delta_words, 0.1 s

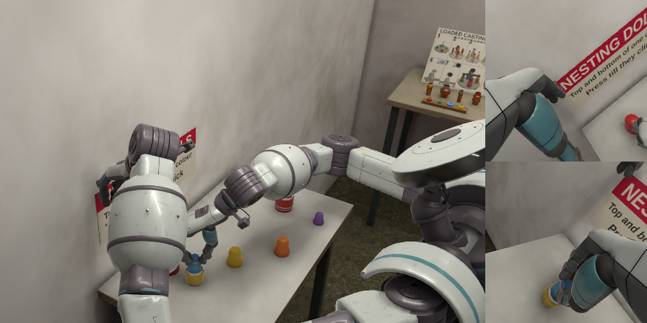R -80 928 1056, -4 100 1, -100 -4 -1, 18, tips 22 36 153, 30 73 155, 5 76 155. L -225 734 994, 0 100 0, 77 0 -64, 119, tips 22 14 152, 30 -130 154, 6 -130 154. Camera 1018, 3 51 86, 100 -5 0

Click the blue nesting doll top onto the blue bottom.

R down 14 close 15t501507499i500496499m500498499
